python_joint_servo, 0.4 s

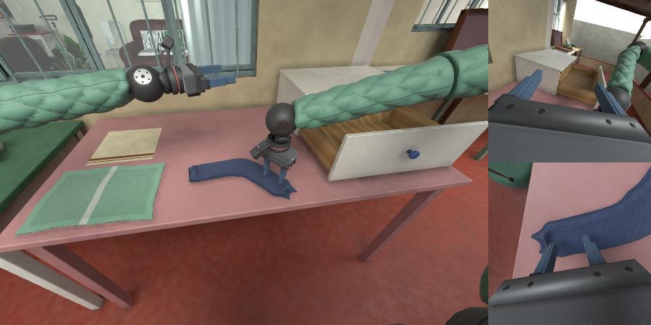R joints 115 49 -122 130 95 -70 127, 580 -179 42, 0 0 -100, 78 63 0, 50. L joints 95 48 -89 119 136 -3 139, 724 -40 331, 29 -96 0, -96 -29 0, 100. Torso joints 507. Base. Camera 145 -13 494, 75 -11 -66, -15 -99 0
right.servo_j([2.013, 0.849, -2.126, 2.276, 1.650, -1.222, 2.223])
right.gripper.move(0.050)
left.servo_j([1.667, 0.837, -1.560, 2.077, 2.367, -0.051, 2.434])
left.gripper.move(0.100)
torso.move(0.507)
base.move(0.000, 0.000, 0.000)

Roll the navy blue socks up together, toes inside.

right.servo_j([1.971, 0.839, -2.140, 2.275, 1.598, -1.199, 2.245])
